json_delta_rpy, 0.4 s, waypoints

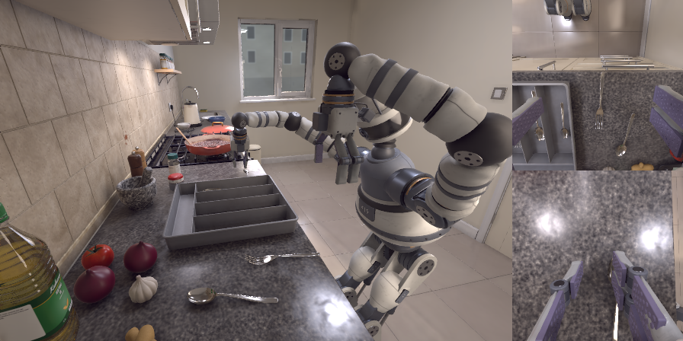R 493 -400 961, -1 -34 -94, -100 4 0, 36. L 356 196 1135, 0 0 -100, 0 100 0, 120. Camera 621 655 1340, -18 -91 -37, -98 20 -2

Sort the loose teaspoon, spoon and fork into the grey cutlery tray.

{"right": {"position": {"x": -2.3, "y": 4.6, "z": 5.9}}, "left": {"position": {"x": 0.0, "y": 0.0, "z": -0.1}}}
